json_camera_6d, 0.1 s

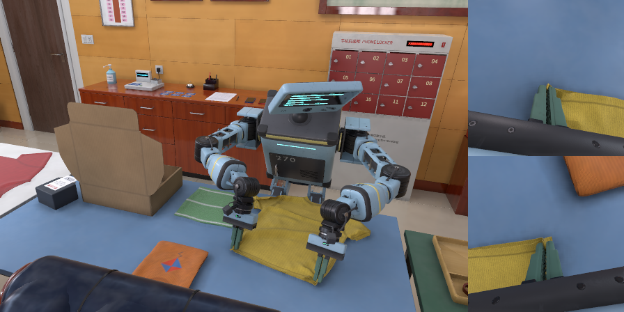R 4 310 1154, -19 98 8, -89 -20 40, 4. L 260 373 1019, -28 96 -8, -86 -21 46, 3. Base. Camera 1536, 1 -91 -41
{"right": {"position": [0.004, 0.310, 1.154], "rotation": [-0.409, -0.006, -0.912, -0.893, -0.201, 0.402], "gripper": 0.004}, "left": {"position": [0.260, 0.373, 1.019], "rotation": [-0.420, -0.192, -0.887, -0.865, -0.213, 0.455], "gripper": 0.003}, "base": [0.000, 0.000, 0.000]}

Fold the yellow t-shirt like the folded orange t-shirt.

{"right": {"position": [0.004, 0.310, 1.154], "rotation": [-0.410, -0.006, -0.912, -0.893, -0.202, 0.402], "gripper": 0.005}, "left": {"position": [0.259, 0.367, 1.016], "rotation": [-0.420, -0.192, -0.887, -0.865, -0.210, 0.456], "gripper": 0.000}, "base": [0.000, 0.000, 0.000]}
